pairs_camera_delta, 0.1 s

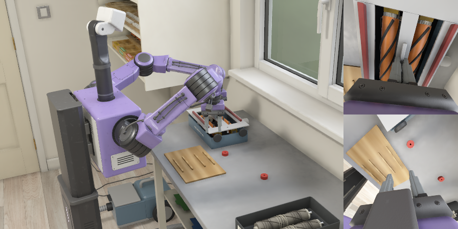R 175 60 1868, 6 92 39, 100 -4 -7, 42. L 216 1 2148, 6 92 40, 95 -18 27, 7. Base. Camera 964, -6 -92 -40

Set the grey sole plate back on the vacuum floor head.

R: position x=+0 y=+0 z=+0 | L: position x=+0 y=+7 z=+2 rotation rx=+0.1 ry=+0.0 rz=+0.0 grip=-7 | base forward=+0 left=+0 turn_left=+0.0
